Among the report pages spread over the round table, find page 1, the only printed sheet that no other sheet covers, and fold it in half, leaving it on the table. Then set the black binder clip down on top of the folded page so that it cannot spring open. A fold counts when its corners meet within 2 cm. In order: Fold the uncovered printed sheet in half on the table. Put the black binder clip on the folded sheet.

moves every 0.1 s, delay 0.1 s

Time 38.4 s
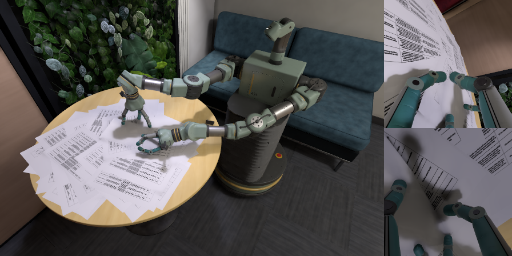C544 R428686460501600508593496535091t500418647i500500640m432539646e496639462 L439679409404521482482403486062t500512647i510494647m417456641e566666430

hold
hold
R501505501
R501498501
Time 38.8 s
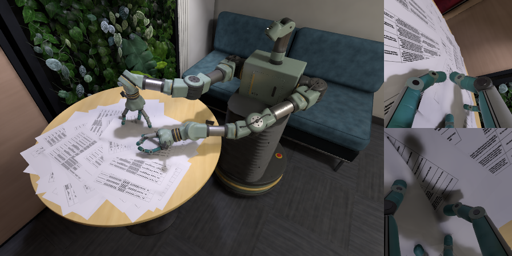C544 R427686460500600507593497535091t500419647i500500640m432540646e496639462 L439679409404520482482403487062t500512647i510494647m417456641e566666430

R501490501
R498480501
R494471502501501499500
R486469504501502500500
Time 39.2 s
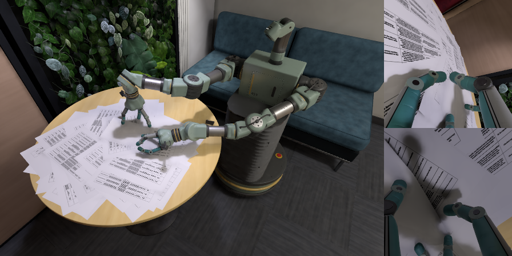C544 R427684460501600508593496535091t500418647i500500640m432539646e496637463 L439680409404521482482403486062t500512647i510494647m417457641e566666430

R479472507500503500500
R478481508500503501500
R485489506499502501500
hold
